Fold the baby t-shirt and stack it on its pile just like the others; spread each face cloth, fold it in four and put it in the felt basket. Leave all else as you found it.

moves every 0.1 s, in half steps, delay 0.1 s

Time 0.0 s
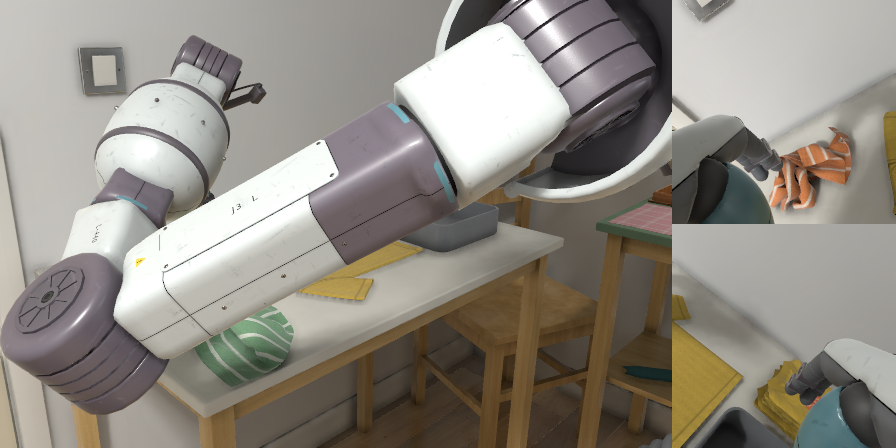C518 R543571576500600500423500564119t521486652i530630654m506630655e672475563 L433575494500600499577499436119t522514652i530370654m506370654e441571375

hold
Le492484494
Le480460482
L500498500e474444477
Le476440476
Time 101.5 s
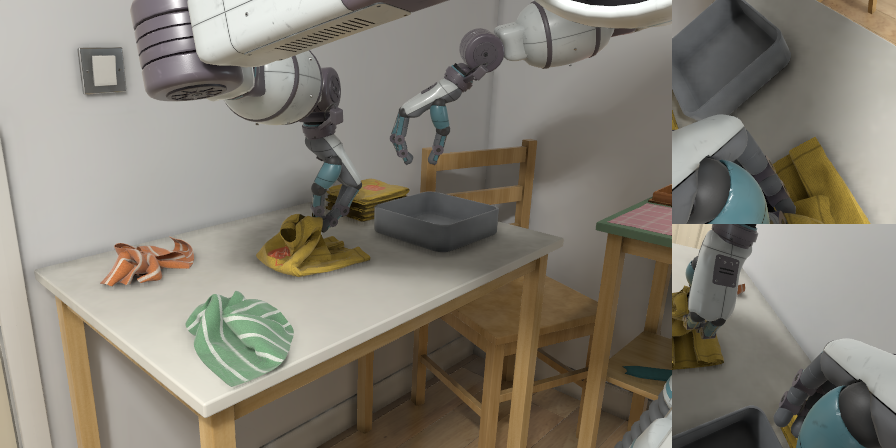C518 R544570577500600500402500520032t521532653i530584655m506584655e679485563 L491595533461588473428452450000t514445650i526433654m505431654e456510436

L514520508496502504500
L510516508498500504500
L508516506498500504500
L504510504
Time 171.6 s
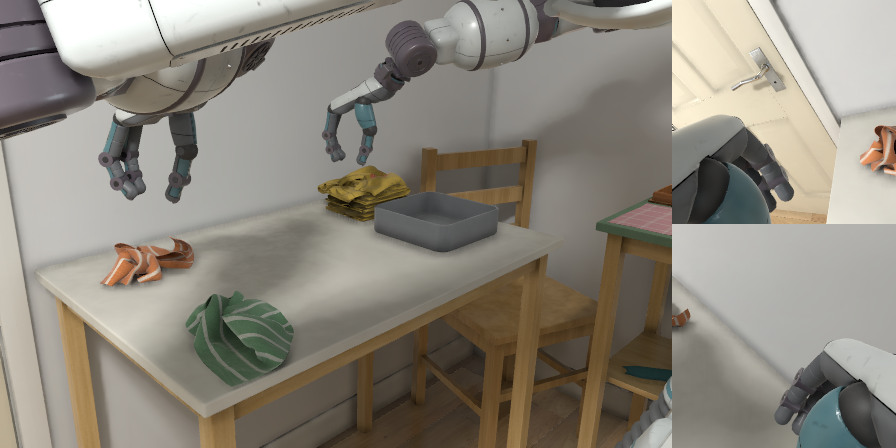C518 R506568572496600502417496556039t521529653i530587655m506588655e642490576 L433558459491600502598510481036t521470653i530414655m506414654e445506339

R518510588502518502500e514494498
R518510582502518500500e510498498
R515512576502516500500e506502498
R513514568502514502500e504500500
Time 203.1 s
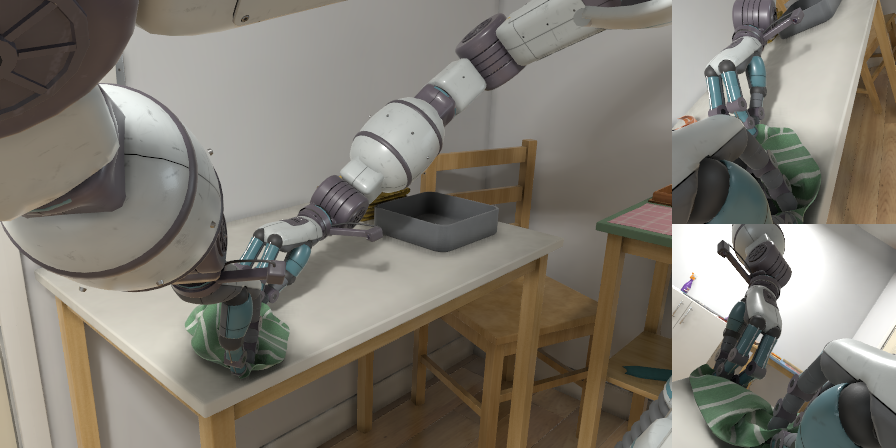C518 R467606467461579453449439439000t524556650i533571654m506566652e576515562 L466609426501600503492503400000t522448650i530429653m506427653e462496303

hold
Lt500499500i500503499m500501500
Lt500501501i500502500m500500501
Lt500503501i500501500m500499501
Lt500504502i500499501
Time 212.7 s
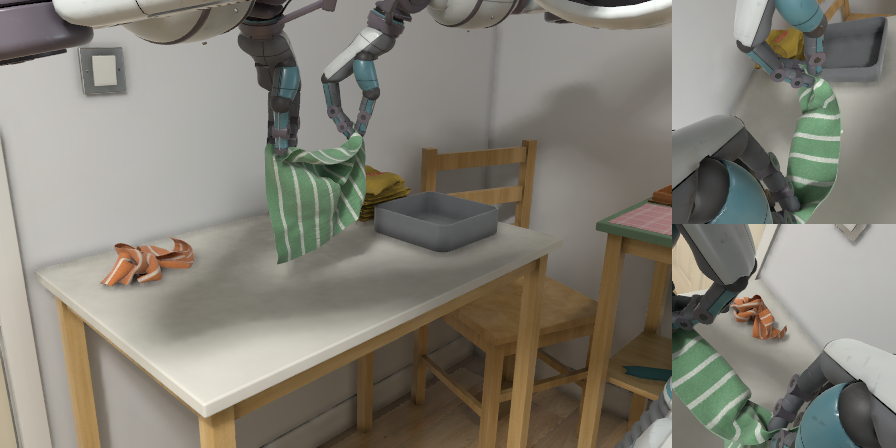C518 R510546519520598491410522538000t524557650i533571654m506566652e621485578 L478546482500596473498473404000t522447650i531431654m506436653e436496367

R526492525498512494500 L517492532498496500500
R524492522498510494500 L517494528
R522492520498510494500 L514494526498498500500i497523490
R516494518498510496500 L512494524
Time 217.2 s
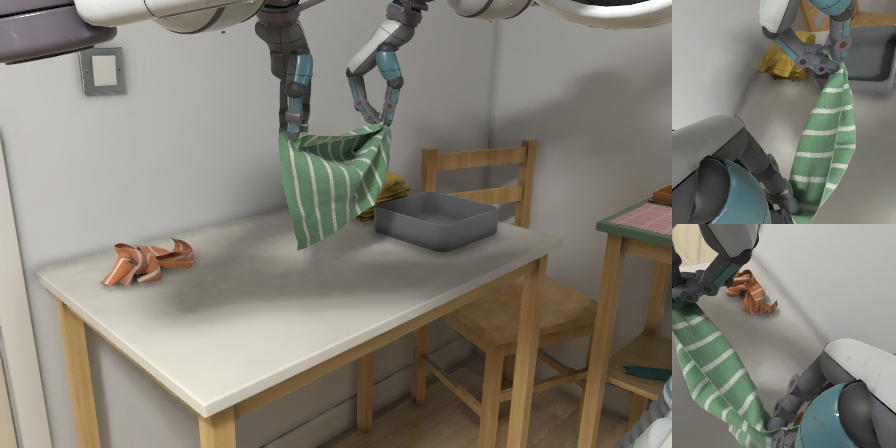C518 R521543529527596489412529537000t524557649i533571654m506566652e634483577 L481543492501595470502470405000t519444650i530432654m505433655e436495378

hold
hold
hold
hold
hold
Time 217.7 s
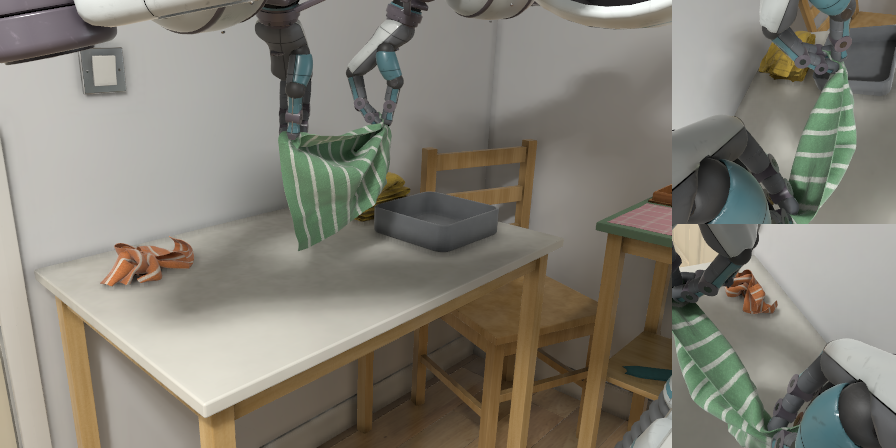C518 R521543529527596489412529537000t524557649i533571654m506566652e633483577 L481543492501595470502470405000t519444650i530432654m505433655e436495378

hold
hold
R500502500 L500502500
R502504502 L502506502
R504508504 L502510504e498498504
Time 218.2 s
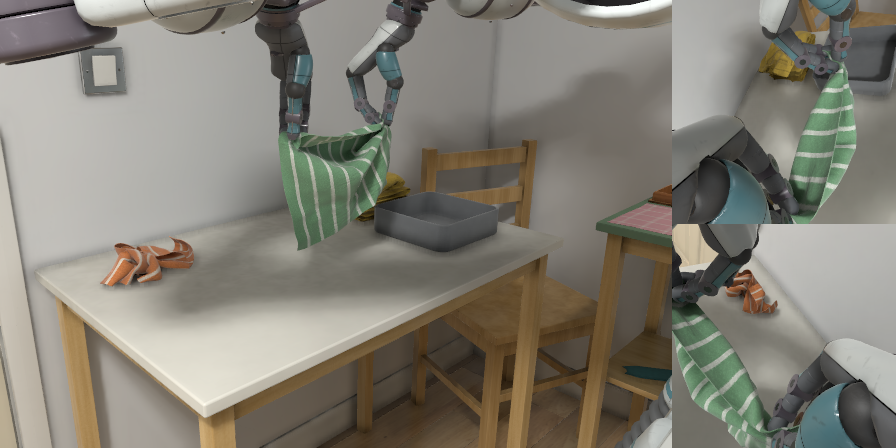C518 R521543529527596489412529537000t524557649i533571654m506566652e634483577 L482543492501595470502470405000t519444650i530432654m505433655e436496379

R504512508e508496500 L504512506
R504516510498500498500 L504514508
R504516510 L504516508500500502500
R506522508 L506522508
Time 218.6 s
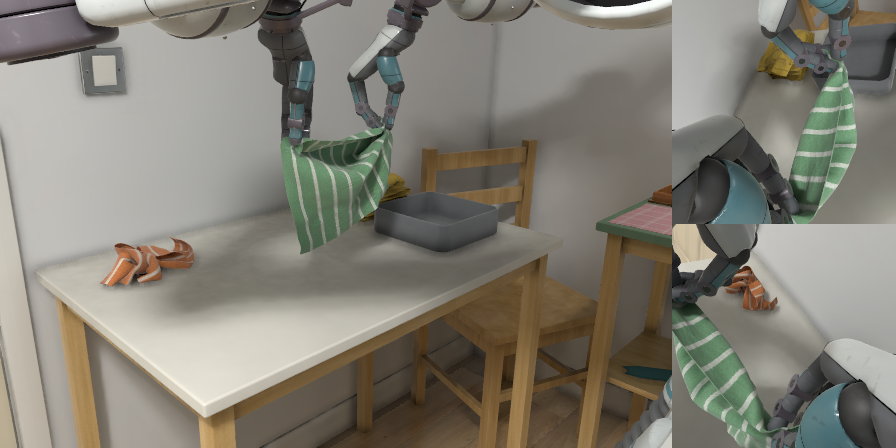C518 R522546531528595488412530537000t524557649i533571654m506566652e635483577 L482546493500595470502470405000t519444650i530432654m505433655e436496380

R506522510 L506522510
R506522512 L504522510
R506524510 L504524508
R502522508500500498500 L504524508
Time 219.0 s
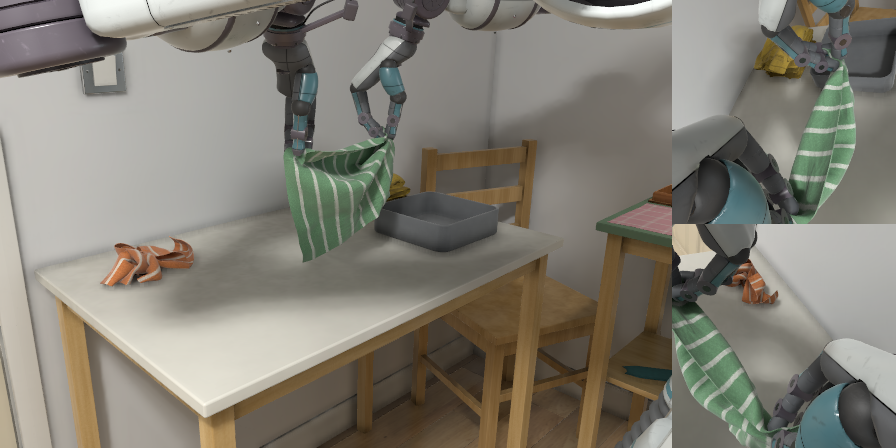C518 R523551533528595488412531537000t524557649i533571654m506566652e637485577 L483551495500595470502470405000t519444650i530432654m505433655e437499382

R500522508 L502524508
R498524508 L496524508498500500500
R496524510 L494524508
R490524512500500498500 L490524512
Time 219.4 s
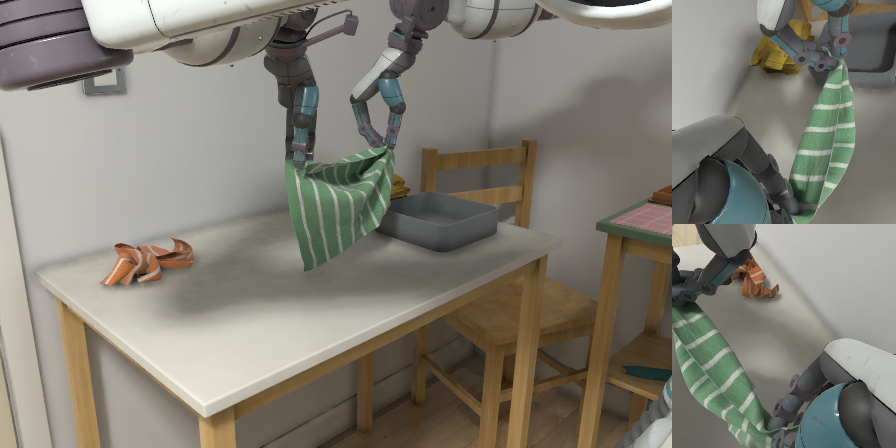C518 R523556535529595488412531537000t524557649i533571654m506566652e637487577 L483556497500595469503469405000t519444650i530432654m505433655e437502384

R486526516 L486526516
R480528518498500498500 L482528518498500500500
R478530520 L478530520
R478530520e480506500 L478530522498498500500
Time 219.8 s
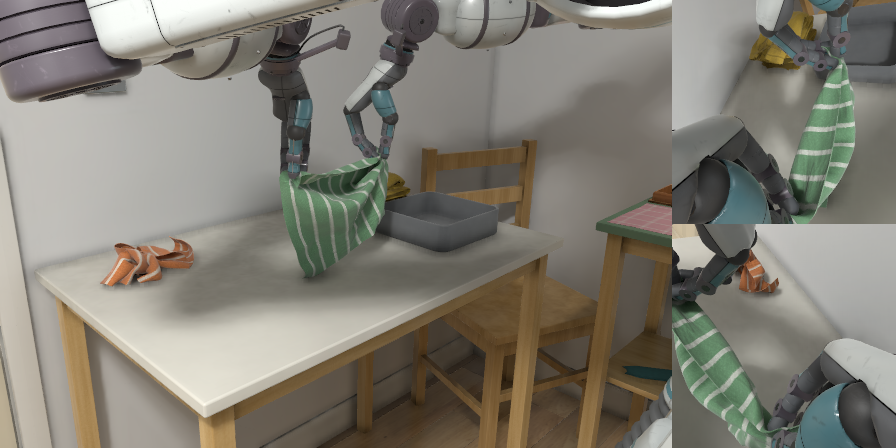C518 R519562539530594487413533536000t524557649i533571654m506566652e634489577 L480562500501595468503468405000t519444650i530432654m505433655e438504387

R478530522500500498500 L478530522498500500500
R476528524 L476528524e502504520
R476532522500500498500 L474530524498500502500
R476532522 L476530524
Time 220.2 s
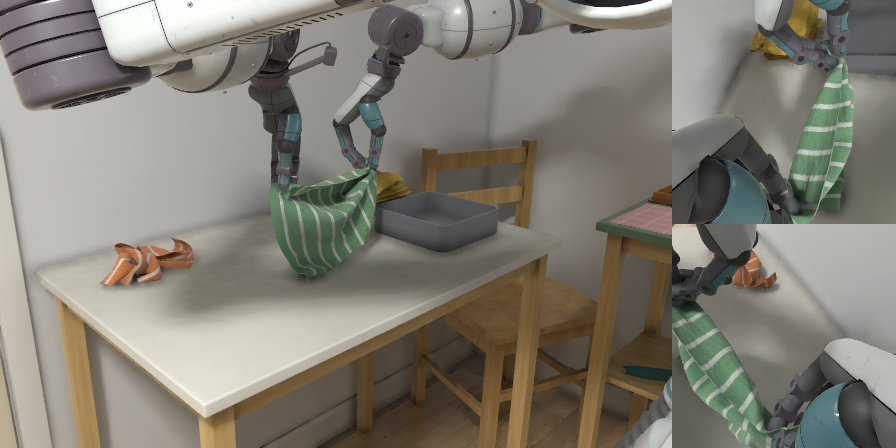C518 R515569543532594486414535536000t524557649i533571654m506566652e629491577 L475569505501594466503466406000t519444650i530432654m505433655e439506391

R476530524500500498500 L478532524498500500500
R477532526 L476534524498500500500
R475534526 L475534526
R475536526498500498500 L475534526498500500500
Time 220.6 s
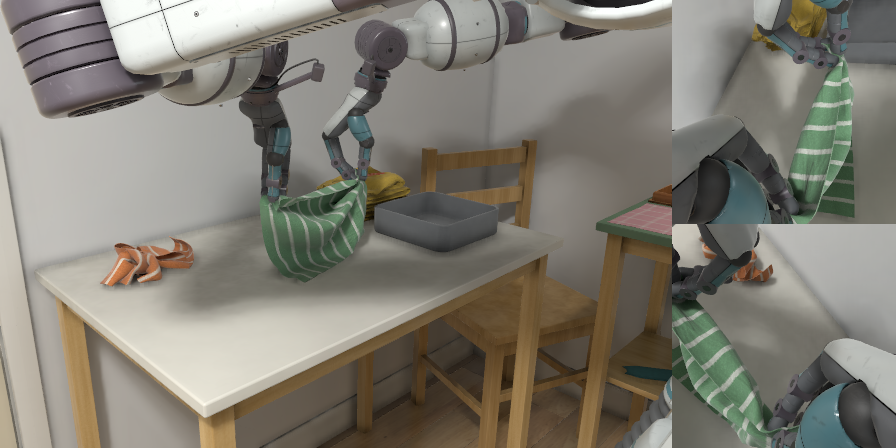C518 R509576549533593486414536536000t524557649i533571654m506566652e624495577 L470576511501593464503464407000t519444650i530432654m505433655e440509396

R475534528e472508499 L473534527
R473532529500500498500 L473534529498500502500
R473532529 L473534529498500502500
R473532529500500498500 L473532529498500502500
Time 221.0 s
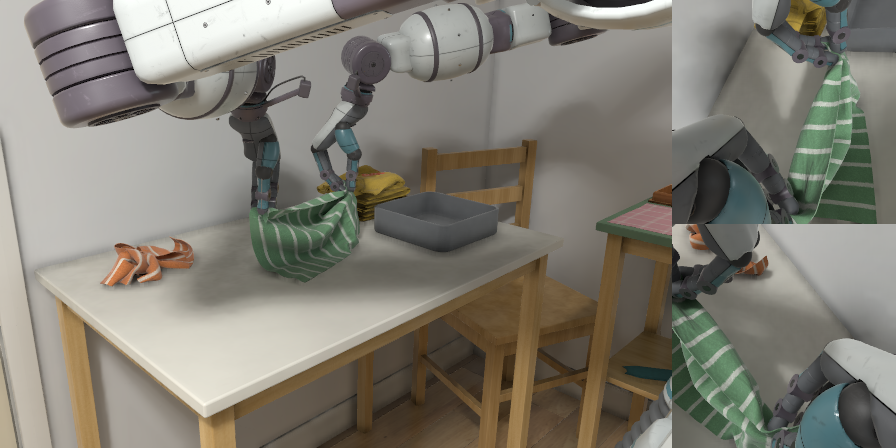C518 R504583555535592485415538536000t524557649i533571654m506566652e618497576 L464583517501593462503462407000t519444650i530432654m505433655e442512402

R473532529 L475530528498500500500
R473528529500500498500 L473528529498500500500e511502534
R473530527500500498500 L473530529498500500500
R473528529500500498500 L473528531498500502500
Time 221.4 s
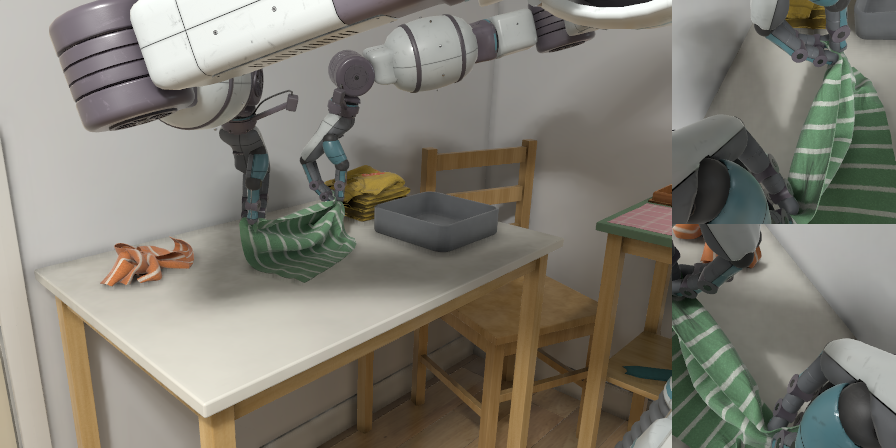C518 R498589561537592484416540535000t524557649i533571654m506566652e611500575 L458589523501592460503460408000t519444650i530432654m505433655e445513409

R473530529498500498500 L475532530496500502500
R473528531498500498500 L473528531
R473526531500500498500 L473526529498500500500
R473526529500500498500e462506493 L473526527498500500500
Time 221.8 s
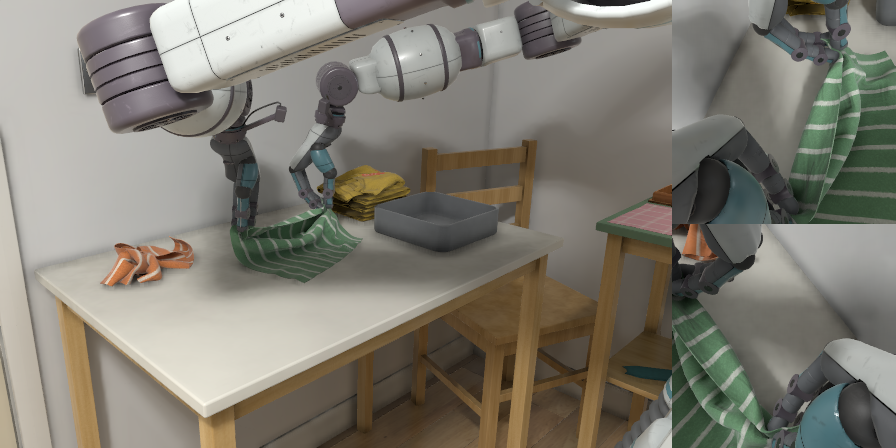C518 R492595567539590483416543535000t524557649i533571654m506566652e604504573 L452595529501591458503458409000t519444650i530432654m505433655e448515417

R473522527500500498500 L475522526
R476516524 L477518526498500502500
R480516522 L478516522
R480514520 L480512520
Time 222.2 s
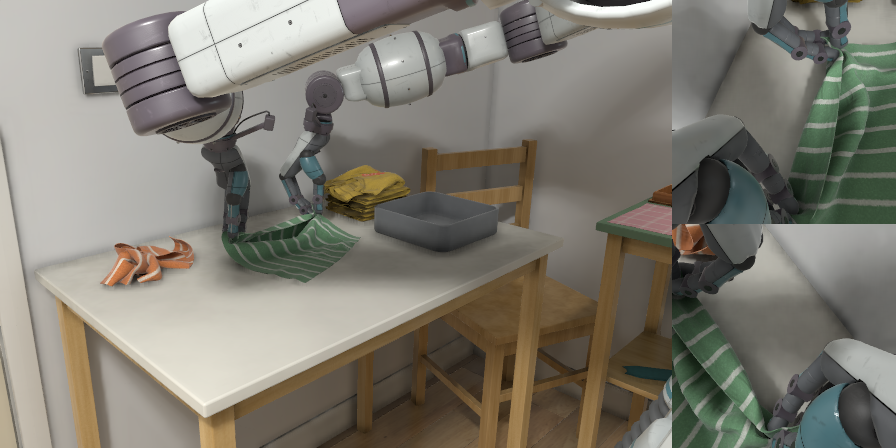C518 R487599572540590483417544535000t524557649i533571654m506566652e597505572 L447600535501590456503456410000t519444650i530432654m505433655e452517424

R482510518 L480510518
R482508518 L482510518
R480508520 L480508520
R480510520 L482508520e513494528
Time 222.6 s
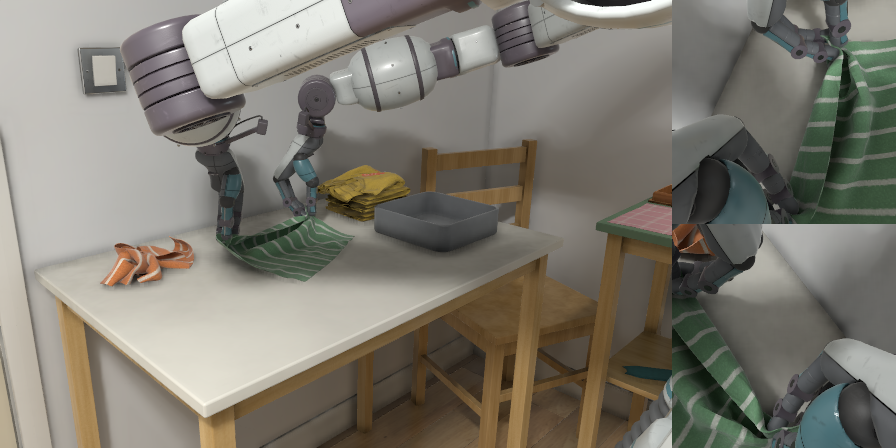C518 R483601577540590483417544535000t524557649i533571654m506566652e592507570 L443602539501590457503457410000t519444650i530432654m505433655e455517429

R482508520 L482508520e510494526
R482506518 L482506518
R484508516 L484510516
R484506514 L484506514
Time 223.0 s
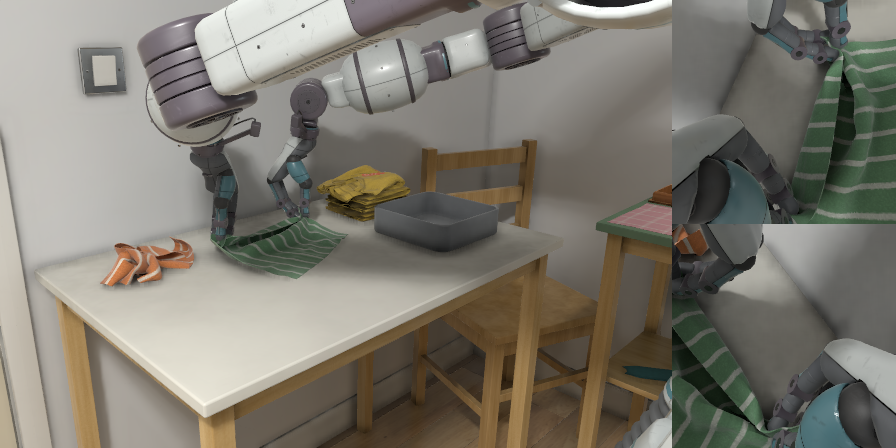C518 R479603581540590483417544535000t524557649i533571654m506566652e588508568 L439604543501590457503457410000t519444650i530432654m505433655e458517435

R486504512 L488504514
R490506512 L488506510
R492504510 L490504510
R494502506 L494502508
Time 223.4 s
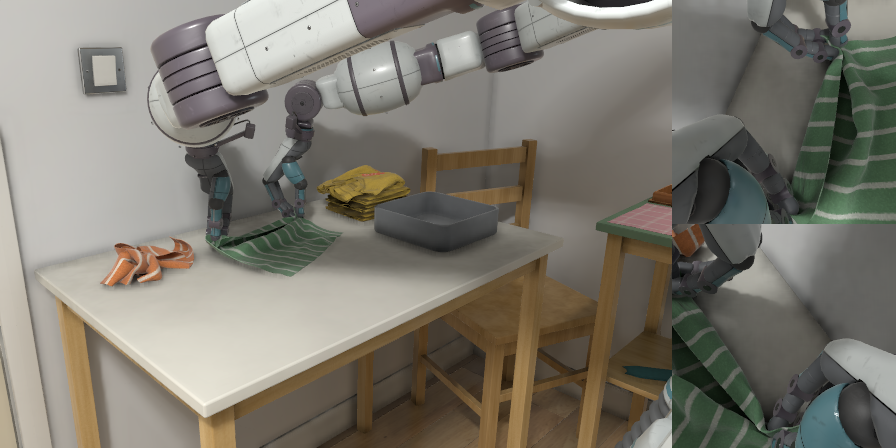C518 R477604583540590483417543535000t524557649i533571654m506566652e585509567 L437605545501590457503457410000t519444650i530432654m505433655e460517439

R496502504 L496500504
hold
hold
hold
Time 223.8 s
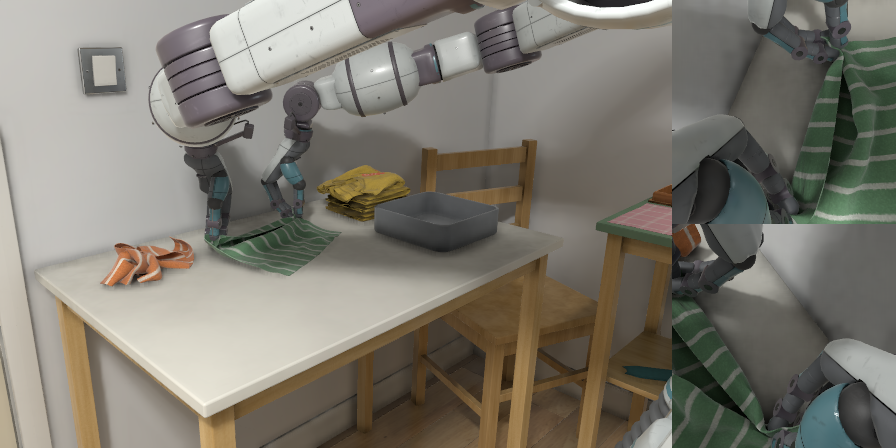C518 R476604584540590483417543535000t524557649i533571654m506566652e584509567 L436604546501590457503457410000t519444650i530432654m505433655e461517440

hold
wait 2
R500500500500500498500
Rt502522489i496478491m500493497 Lt507475489i499523490m502512494
R498500500t500509496i496486495m500498499 Lt505489496i499513495m501506497
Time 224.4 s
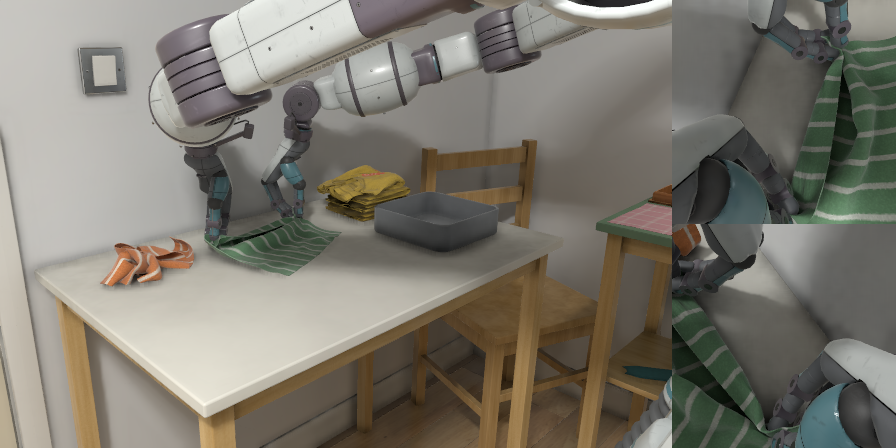C518 R476604584540590483417544535000t523557649i532571654m506566652e583509567 L436604546501590457503457410000t518444650i529432655m505433655e461517440

Rt499494502i497496499m500503501 Lt503505502i500502499m501499499
Rt499489504i499499500m500506503 L500500502t504510503i502498500m500497499
Rt499488504 Lt504511503
Rt500490503 Lt504509503i500498500m500498500
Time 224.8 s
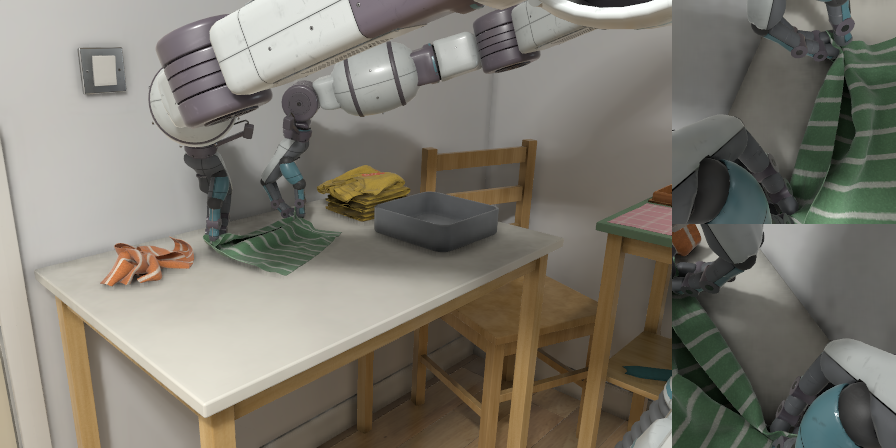C518 R476604584541590483417544535003t521548653i530570654m506570654e583509567 L436605546501590457503457410002t521453653i530430655m506430654e461517440

R500498502t500494501i500503500m500503500 Lt501506501i500497500m500497500
Rt500498500 L498500500t500503500i500497500
R498498502 Lt499501499i500497500m500497500
R498500502t500498499i500503500m500503500 L498500502t499502499i500496500m500496500
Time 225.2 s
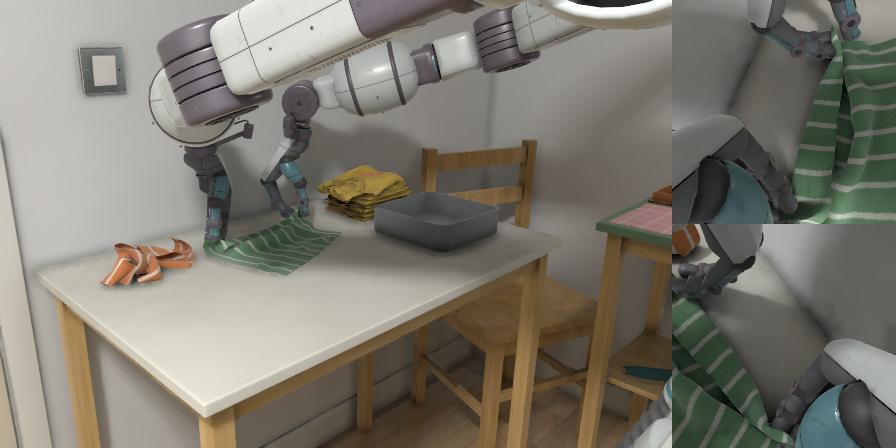C518 R476604584541590483417544535010t521543654i530573654m506573654e583509567 L436604546501590457503457410011t522458653i530427655m506427654e461517440

R496498502 L498498504t499502500
Rt500495500i500505500m500505500 Lt500504500i500496500m500496500
R498498502t500498500i500502500m500502500e496492500 L498496502t500503500
R498498502t500495500i500505500m500505500 L498498502t500505500i500496500m500496500
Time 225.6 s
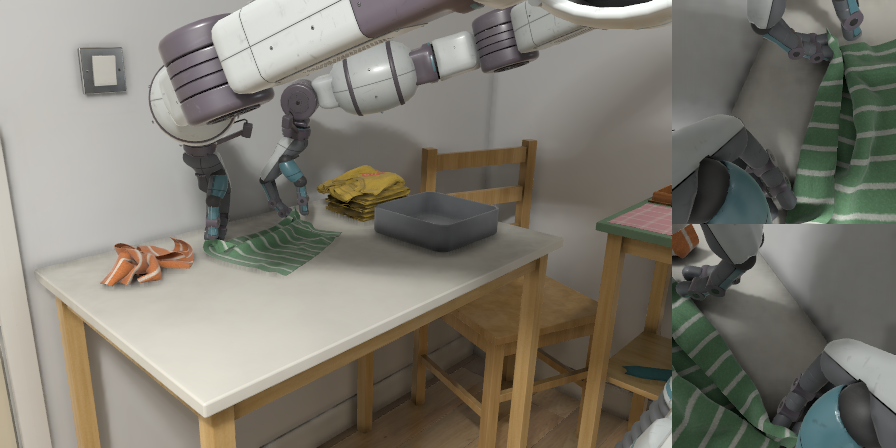C518 R475604584541590483417544535018t521539653i530577654m506577654e582509566 L435604546501590457503457410018t521461653i530423655m506423654e461516441

R498496502t500497500i500503500m500503500 L498496502t500503500
R498498500t500494500i500506500m500506500 Lt500505500i500495500m500495500
R500494500500498502500 L500494500
R500486500 L500488500502500500500
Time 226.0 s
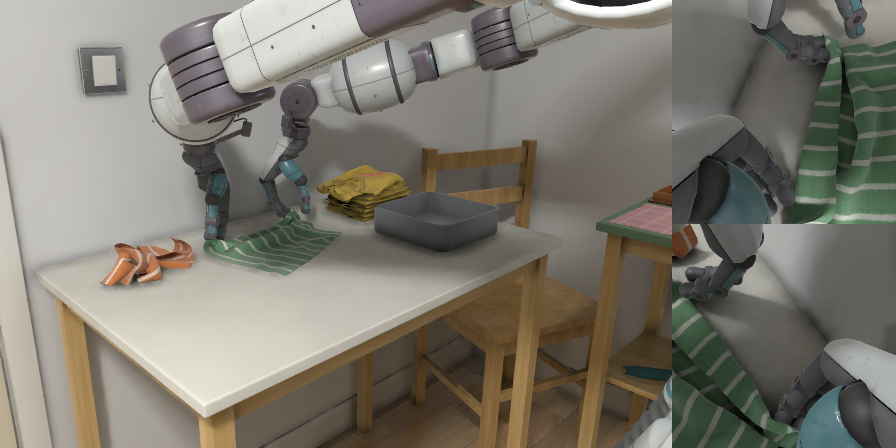C518 R475603585540590483417544534028t521534653i530582654m506583654e582508567 L435603547501590457503457410028t521466653i530418655m505418654e461516441

R502480498502496504500 L502480498504500500500
R504474496502492504500 L504474496506500500500
R506468496502490506500 L502466494506498500500t500501500i500499500m500499500
R506464496502490508500 L504462492508496500500
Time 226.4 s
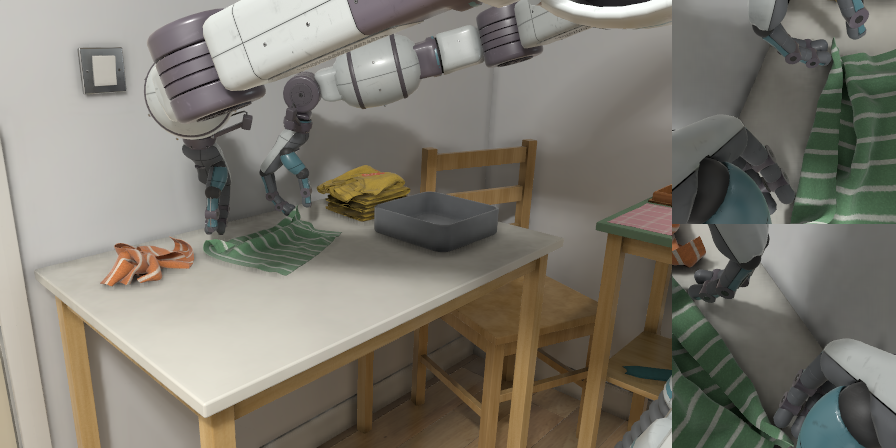C518 R475598584538592487414540531031t521533653i530583654m506584654e586506569 L436598546501592460504460408030t521467653i530417655m505417654e458515436

R506464496502488508500 L506464492510496500500
R506466494502486510500 L508466492510498498500e473488461
R506472494502486510500t500499500i500501500m500501500 L508472492510498498500
R508480494502486510500 L508480492510496500500
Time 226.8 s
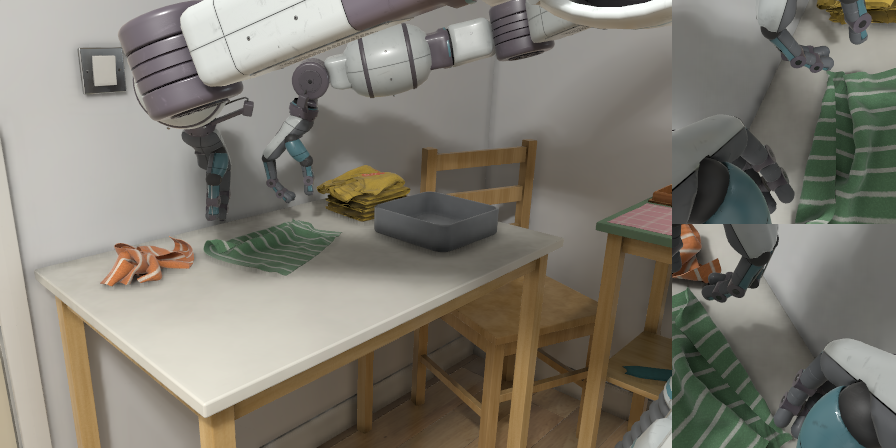C518 R476591583532594492409533523031t521533653i530584654m506584654e593503571 L437591545502594467506467406031t521468653i530416655m505416654e452513428

R508488494502484510500e526492508 L510490490510496500500
R510496494502484510500e526494508 L512496486510496500500
R512500492500484510500 L520498484510494500500
R518504490500482510500 L528504477510494500500
